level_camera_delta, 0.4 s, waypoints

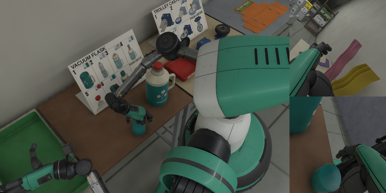R -47 1045 678, 1 100 0, 99 -1 11, 84, tips 15 -2 124, 24 96 125, 6 96 125, -10 40 66, -22 39 60. L -421 726 317, -89 3 45, 45 15 88, 96, tips 15 37 106, 21 -129 107, 4 -130 108, -12 -131 105, -31 -125 83. Base. Camera 1130, -1 78 62, 100 2 0

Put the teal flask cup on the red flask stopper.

R500525500500500500501t500501500i500500500m500500500r500500500l500500500 L500500500t500500500i500500500m500500500r500501501l500500500
